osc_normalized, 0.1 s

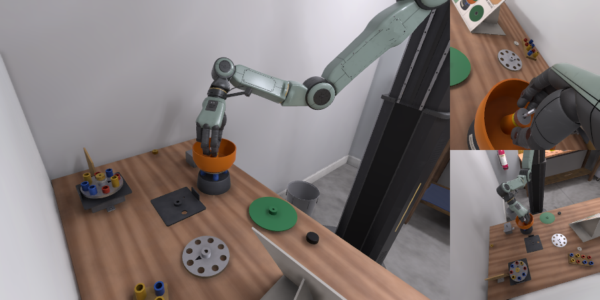R 698 -85 1013, 1 0 -100, 61 79 0, 35, tips 19 29 148, 31 83 150, 8 83 149, -13 48 79. Base. Camera 922 596 1401, -31 -82 -48, -94 34 3

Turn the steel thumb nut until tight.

[0.000, 0.000, 0.000, 0.002, 0.001, 0.080, 0.39, 0.000, 0.000, 0.000, 0.000, 0.000, 0.000, 0.000, 0.000, 0.000, 0.000, 0.000, 0.000, 0.000, 0.000, 0.000]
